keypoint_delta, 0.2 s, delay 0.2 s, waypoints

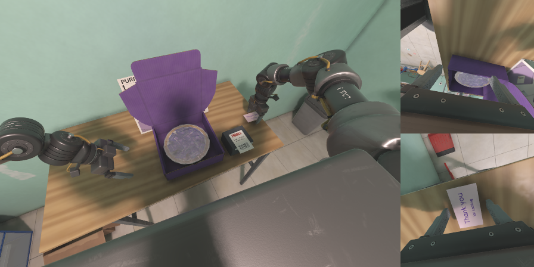R 313 684 581, 0 100 0, 36 0 -93, 84. L -283 547 234, 47 87 18, -36 0 93, 110. Base. Camera 716, 0 83 56, 100 0 0

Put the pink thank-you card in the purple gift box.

R500499499510500474490500528 L500500500 B500500500
